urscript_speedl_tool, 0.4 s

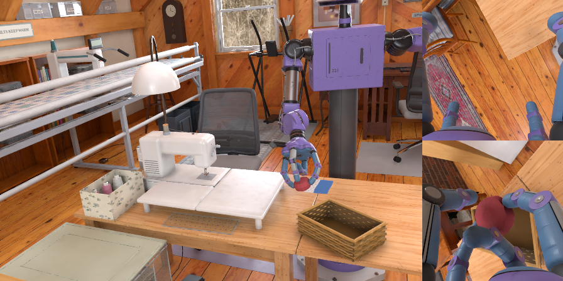R 283 642 1342, -9 67 -74, 48 68 56, 0, tips 0 -45 179, 34 0 181, 0 -26 114, -34 0 181. L 1013 299 1552, -8 91 -40, -98 1 22, 195, tips 0 110 179, 110 0 179, 0 -110 179, -110 0 179. Camera 856, -3 32 95, 100 9 0

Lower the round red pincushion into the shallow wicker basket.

speedl(in_tool([-0.185, 0.054, 0.135, -0.08, -0.20, -0.23]), a=5) # right
rq_move(255) # right
set_thumb([0.000, 0.000, 0.000]) # right
set_index([0.000, 0.000, 0.000]) # right
set_middle([0.000, 0.000, 0.000]) # right
set_ring([0.000, 0.000, 0.000]) # right
speedl(in_tool([0.000, 0.000, 0.000, 0.00, 0.00, 0.00]), a=5) # left
rq_move(0) # left
set_thumb([0.000, 0.000, 0.000]) # left
set_index([0.000, 0.000, 0.000]) # left
set_middle([0.000, 0.000, 0.000]) # left
set_ring([0.000, 0.000, 0.000]) # left
